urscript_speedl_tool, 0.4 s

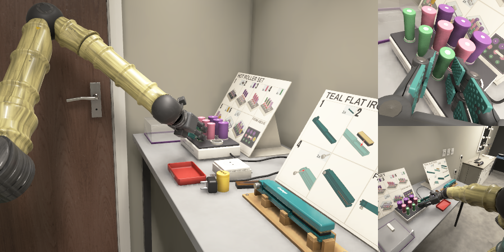R 33 304 1175, 43 49 76, 87 0 -50, 29. Camera 1240, 0 23 97, 100 -1 0

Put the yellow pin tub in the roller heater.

speedl(in_tool([0.010, 0.004, -0.082, 0.04, -0.03, -0.02]), a=5)
rq_move(190)
